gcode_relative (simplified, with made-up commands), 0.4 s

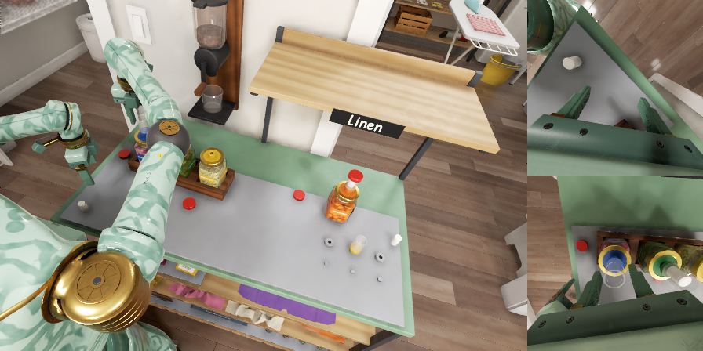R 591 25 212, 1 0 -100, 27 -96 0, 47. L 444 145 85, -1 0 -100, 85 53 -1, 84. Base. Camera -4 -460 802, 65 9 -75, 26 -96 11

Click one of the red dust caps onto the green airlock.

T1 G91 G1 X-12.3 Y-45.4 Z49.9 A0.9 B-3.5 C-4.3 S47.1
